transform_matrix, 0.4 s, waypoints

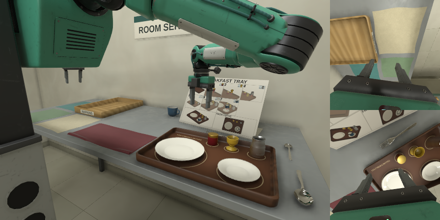R 463 -330 170, 0 0 -100, -36 -93 0, 77. L 370 433 243, 6 25 -97, -96 26 0, 62. Base. Camera -258 -571 335, 84 49 -25, 50 -86 0
right matrix: 0.933 -0.359 -0.003 0.463 -0.359 -0.933 -0.004 -0.330 -0.001 0.005 -1.000 0.170; gripper: 0.077
left matrix: -0.255 -0.965 0.063 0.370 -0.933 0.263 0.246 0.433 -0.254 0.004 -0.967 0.243; gripper: 0.062
base: 0.000 0.000 0.000

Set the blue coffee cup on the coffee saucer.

right matrix: 0.787 -0.617 0.003 0.557 -0.617 -0.787 -0.007 -0.204 0.006 0.003 -1.000 0.156; gripper: 0.081
left matrix: -0.255 -0.965 0.063 0.371 -0.933 0.263 0.246 0.434 -0.254 0.004 -0.967 0.243
